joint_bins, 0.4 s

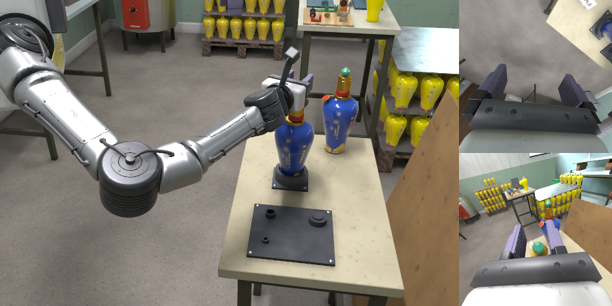R joints 54 56 -56 97 138 -12 113, 644 -248 288, 70 71 1, 71 -70 0, 38. L joints 109 24 -93 84 107 -97 61, 558 89 379, 0 0 -100, 0 -100 0, 94. Torso joints 253. Camera 258 -1183 724, 19 82 -54, 97 -23 0

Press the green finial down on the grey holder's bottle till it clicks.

130 128 126 128 127 129 130 0 128 128 128 128 128 128 128 255 128
